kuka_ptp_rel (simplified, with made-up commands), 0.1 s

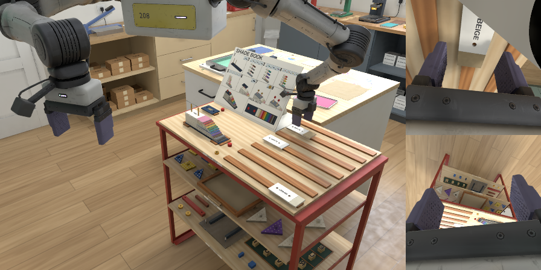R joints 86 2 -88 64 -95 89 -118, 593 57 438, 0 0 -100, 0 -100 0, 94. L joints -25 61 -110 89 -58 -53 25, -280 431 79, 0 0 -100, -85 53 0, 67. Torso joints 627. Base. Camera 1046 479 757, -81 -31 -51, -34 94 -3

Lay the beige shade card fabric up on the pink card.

L: PTP_REL {A1 -0.10, A2 -0.19, A3 0.00, A4 -0.48, A5 -0.18, A6 0.08, A7 0.35}
